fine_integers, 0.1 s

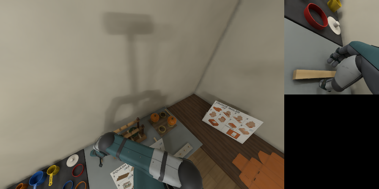R 318 551 28, 20 -4 -98, 17 99 -1, 45, tips 15 17 125, 24 77 125, 6 77 126. Base. Camera 23 167 1033, 73 -6 -68, -8 -100 0
31768,55123,2766,2511,29244,-396,4547,1476,1657,12458,2413,7674,12539,595,7735,12551,0,0,0

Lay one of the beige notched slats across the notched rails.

31762,55051,1744,2495,29252,-368,4549,1486,1640,12459,2410,7609,12539,590,7654,12544,-2,0,-6
